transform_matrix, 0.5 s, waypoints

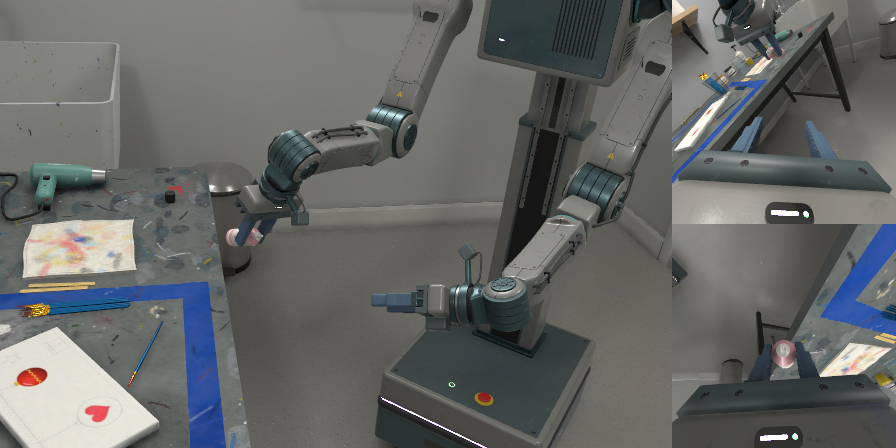R 699 -318 833, 3 -42 -91, 93 -31 18, 31. L 687 -28 802, 16 -94 -31, -80 6 -60, 60. Camera 1645 416 1525, -76 -44 -48, -54 84 7
right matrix: 0.355 0.934 0.031 0.699 0.854 -0.310 -0.418 -0.318 -0.381 0.175 -0.908 0.833; gripper: 0.031
left matrix: -0.579 -0.799 0.163 0.687 -0.346 0.060 -0.936 -0.028 0.738 -0.598 -0.311 0.802; gripper: 0.060

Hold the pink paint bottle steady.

right matrix: 0.639 0.695 0.330 0.702 0.695 -0.705 0.140 -0.186 0.330 0.140 -0.933 0.823; gripper: 0.023
left matrix: -0.188 -0.917 0.353 0.682 -0.139 -0.330 -0.934 -0.052 0.972 -0.224 -0.065 0.785
